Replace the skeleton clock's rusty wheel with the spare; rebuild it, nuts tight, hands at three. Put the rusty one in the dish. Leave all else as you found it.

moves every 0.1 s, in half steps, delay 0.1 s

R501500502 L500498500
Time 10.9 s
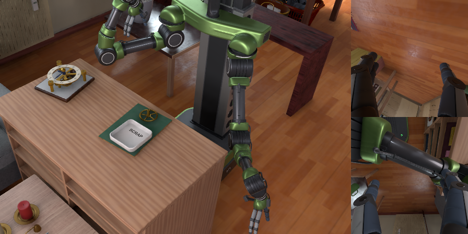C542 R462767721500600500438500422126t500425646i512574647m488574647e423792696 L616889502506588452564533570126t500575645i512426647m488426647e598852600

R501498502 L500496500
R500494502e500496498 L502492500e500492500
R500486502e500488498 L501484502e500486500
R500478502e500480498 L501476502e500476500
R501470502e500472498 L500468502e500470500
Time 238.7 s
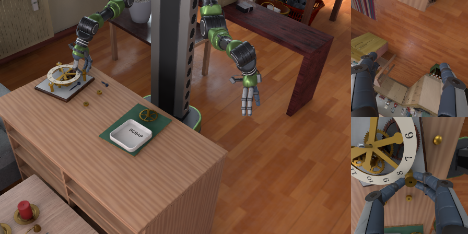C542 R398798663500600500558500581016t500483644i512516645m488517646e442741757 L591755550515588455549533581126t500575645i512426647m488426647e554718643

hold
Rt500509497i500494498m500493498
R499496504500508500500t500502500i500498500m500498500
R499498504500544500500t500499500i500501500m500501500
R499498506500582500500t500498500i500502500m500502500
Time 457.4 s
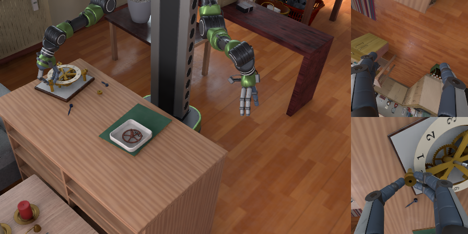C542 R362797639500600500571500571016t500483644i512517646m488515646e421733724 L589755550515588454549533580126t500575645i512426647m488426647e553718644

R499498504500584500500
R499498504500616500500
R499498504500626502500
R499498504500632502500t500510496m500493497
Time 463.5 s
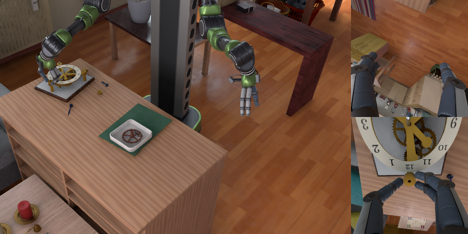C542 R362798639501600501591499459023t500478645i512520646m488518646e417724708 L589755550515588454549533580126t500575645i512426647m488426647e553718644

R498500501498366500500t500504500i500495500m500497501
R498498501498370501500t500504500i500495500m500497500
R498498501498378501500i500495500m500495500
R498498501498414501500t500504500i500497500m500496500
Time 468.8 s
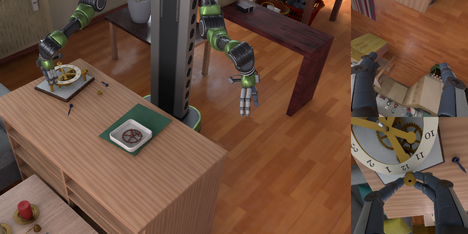C542 R362797639500600500573500431019t500480645i512518647m488516646e413719701 L589755549515588455549533580126t500575645i512426647m488426647e553718644

R500498502500370500500t500495500i500505500m500506500
R500500502500366500500t500494500m500506500
R500500502500366500500t500499501i500498500m500499501
R500500502498370500500t500503501i500495500m500496501
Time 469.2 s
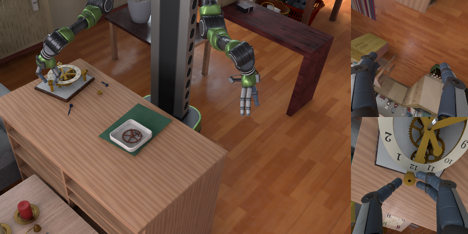C542 R362797639501600501600499493029t500476645i512522647m488521646e419728714 L589755550515588454549533580126t500575645i512426647m488426647e553718644

R498498501498374500500
R498498501498400501500t500505500i500496500m500496500
R497498503498442501500t500503500i500499500m500499500
R497500503498502501500t500504498i500496498m500496498
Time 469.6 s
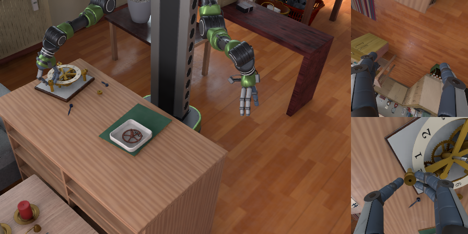C542 R362797639501600501577499564022t500479646i512519647m488518647e421733723 L589755550515588454549533580126t500575645i512426647m488426647e553718644

R497500503500560500500t500509497i500491497m500492497
R499500504500600500500t500510496i500491497m500491497
R499498504500622500500i500491497m500491497
R499498504500630502500t500511496i500490497m500491497
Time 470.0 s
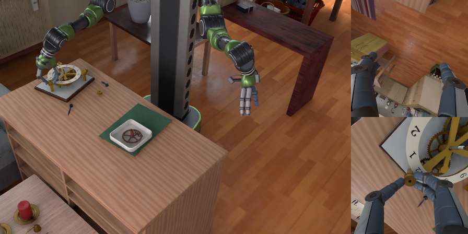C542 R362798639501600501589499546016t500482644i512516646m488515646e421732721 L589755550515588454549533580126t500575645i512426647m488426647e553718644

R499496504500632502500t500513495i500490497m500490497
R499496504501634502500t500515494i500489496m500489496
R499496504502634500500
R501496504502616500500t500509497i500493498m500493498
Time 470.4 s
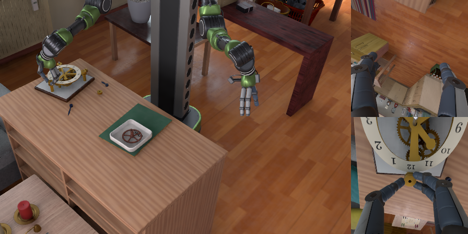C542 R362798639501600499591499458015t500483644i512515646m488514646e418726710 L589755550515588454549533580126t500575645i512426647m488426647e553718644

R501496504502572500500t500501500i500499500m500499500
R499496504502514500500t500499500i500501500m500501500
R500498502500448500500t500498500i500502500m500503500
R500498502500400500500t500497500i500503500m500504500
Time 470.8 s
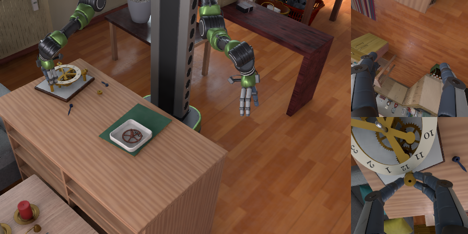C542 R362798639500600500567500426018t500481645i512517647m488515647e413718701 L589755549515588454549533580126t500575645i512426647m488426647e553718644

R500498502500374500500t500495500i500506500m500507500
R500498502500368500500t500494500m500506500
R500500502500366500500t500496500m500505500
R500500502498368500500t500504500i500495500m500495500
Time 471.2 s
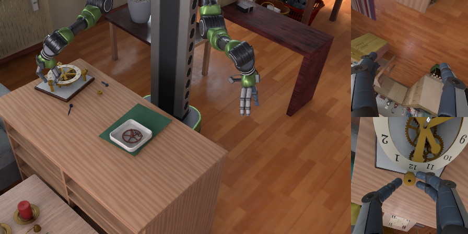C542 R362797639501600501600499496030t500475645i512522647m488522646e419728712 L589755550515588454549533580126t500575645i512426647m488426647e553718644

R498500501498372500500t500504500i500495500m500495500
R498498501498386501500i500495500
R498498501498426501500t500504501i500497500m500497500
Ri500499500
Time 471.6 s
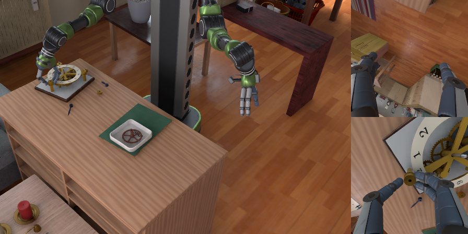C542 R362798639501600501580499560023t500478645i512519647m488518646e421733723 L589755550515588454549533580126t500575645i512426647m488426647e553718644

Rt500504500
Rt500503498i500495498m500497499
Rt500506497i500492498m500494498
Rt500507497i500491497m500493497
Rt500507497i500491497m500493497
R499498504500510500500t500508497i500491497
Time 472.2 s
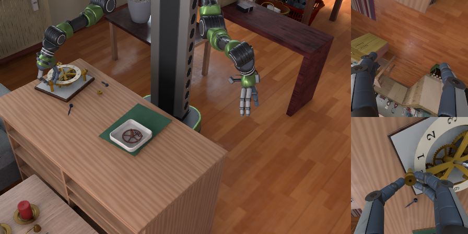C542 R362798639500600500570500571016t500483644i512518647m488515646e421733724 L589755550515588454549533580126t500575645i512426647m488426647e553718644

R499498504500546500500t500509497i500490497m500492498
R499498504500586500500
R499498504500614500500
R499498504500628502500
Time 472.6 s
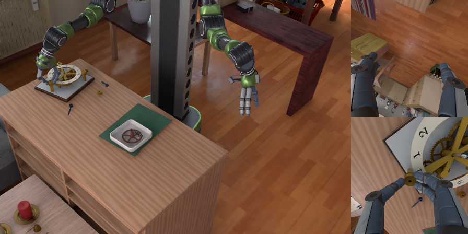C542 R362798639501600500581499559015t500483644i512517646m488514646e421733722 L589755550515588454549533580126t500575645i512426647m488426647e553718644

R499498504500632502500i500492498m500494498
R499498504500634502500i500492497
R499498504502634500500t500511496i500491497m500493497
R501498506502628500500t500509497i500493498m500494498
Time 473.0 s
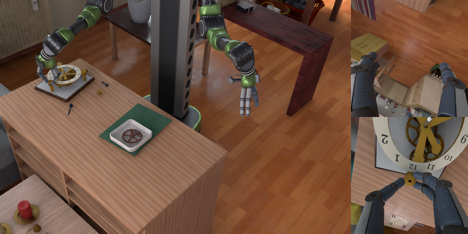C542 R362798639501600499597499475015t500482645i512516646m488514646e418727711 L589755550515588454549533580126t500575645i512426647m488426647e553718644

R501496506502590500500t500503499i500497499m500498499
R501498504502540500500t500499500i500501500m500501500
R501498504500472500500t500498500i500502500m500502500
R500498502500416500500t500497500i500503500m500503500
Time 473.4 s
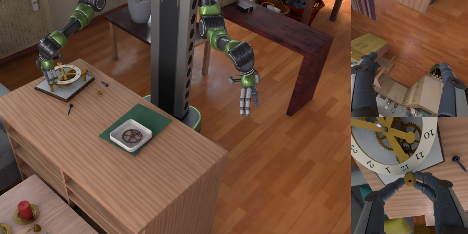C542 R362798639500600500567500426017t500482645i512517647m488515646e412718700 L589755549515588454549533580126t500575645i512426647m488426647e553718644

R500498502498380500500t500496500i500504500m500504500
R500498502500368500500t500494500i500505500m500508500
R498498501500366500500t500494500i500504500m500507500
R498500501500366502500t500502501i500496500m500497501
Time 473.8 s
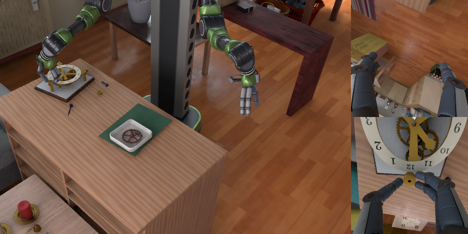C542 R362798639501600500594499467024t500478645i512520647m488518646e418727711 L589755550515588454549533580126t500575645i512426647m488426647e553718644

R498500500498370501500m500496501
R498498501498376501500
R498496501496410501500t500505500i500497500m500497500
Rt500504499i500497499m500497499
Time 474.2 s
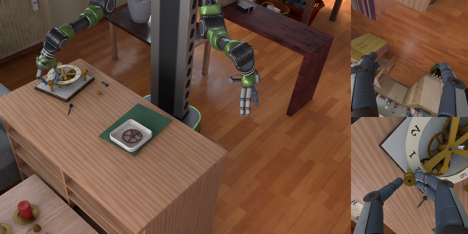C542 R362798639501600501588499547024t500478646i512519647m488519647e421733722 L589755550515588454549533580126t500575645i512426647m488426647e553718644

R497500503498514500500t500508497i500493498m500493498
R498500501500568500500t500511495i500489496m500490496
R500498502500606500500t500509496i500492497m500492497
R499498504500624500500i500492497
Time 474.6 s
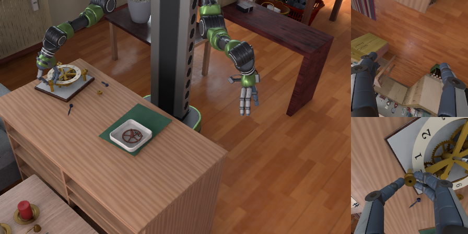C542 R362798639501600500581499558016t500482644i512516646m488515646e421733723 L589755550515588454549533580126t500575645i512426647m488426647e553718644

R499496504500632502500t500510496i500491497m500492497
R499496504501634502500t500512495i500490496m500491496
R499496504501634502500t500514495i500489496m500490496
R499496504502634500500
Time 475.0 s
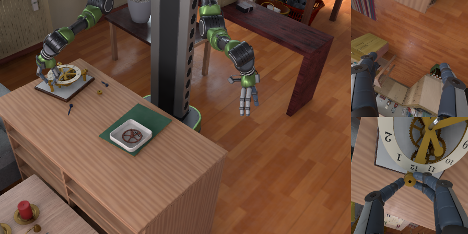C542 R362798639501600499600499494016t500482644i512516646m488515646e419728713 L589755550515588454549533580126t500575645i512426647m488426647e553718644

R501496504502608500500t500507497i500494498m500495498
R501496504502564500500t500499500i500500501m500500501
R499496504502500500500t500498500i500502500m500502500
R500496502500436498500t500498500i500503500m500503500
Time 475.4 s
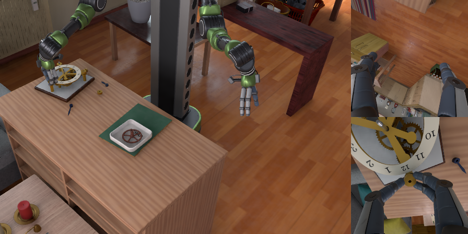C542 R362798639500600500567500426017t500482644i512516646m488515646e413718701 L589755550515588454549533580126t500575645i512426647m488426647e553718644

R500498502500392498500t500497500i500504500m500504500
R500498502500372500500t500497500i500503500m500504500
R500500502500368502500
R500500502500368502500i500503500m500504500
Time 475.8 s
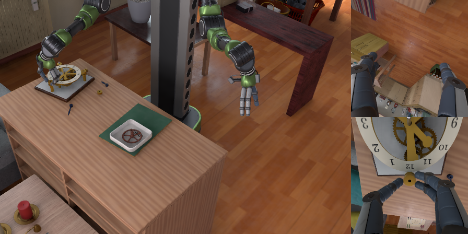C542 R362798639501600500592499460023t500478644i512520646m488518646e417726709 L589755550515588454549533580126t500575645i512426647m488426647e553718644

R500500502498370500500t500502501i500495500m500497501
R500498502498372500500i500495500
R497498503498392501500t500503501
R497498503498434501500t500504500
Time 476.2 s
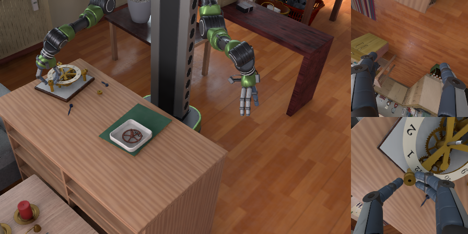C542 R362798639501600501588499548023t500479645i512518647m488519647e421732721 L589755550515588454549533580126t500575645i512426647m488426647e553718644

Rt500502499i500497499m500498499
Rt500507497i500493497m500494497
Rt500509496i500490497m500491497
hold
